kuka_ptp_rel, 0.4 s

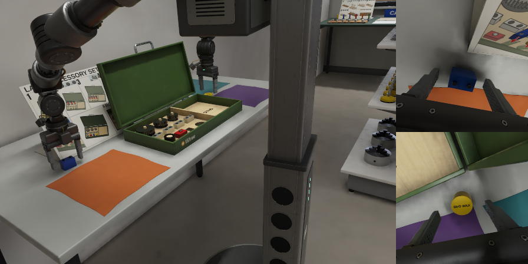R joints 35 61 -60 72 -64 -16 20, 410 -555 59, 0 0 -100, 94 -33 0, 86. L joints 65 10 -109 38 -56 1 107, 589 227 27, 0 0 -100, -27 -96 0, 85. Torso joints 946. Base. Camera -265 860 530, 43 -80 -41, -89 -44 -7

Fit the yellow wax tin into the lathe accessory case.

R: PTP_REL {A1 -0.66, A2 -1.83, A3 -0.68, A4 -3.50, A5 2.22, A6 0.35, A7 -2.25}
L: PTP_REL {A1 0.01, A2 0.08, A3 0.04, A4 0.16, A5 0.00, A6 -0.07, A7 0.04}
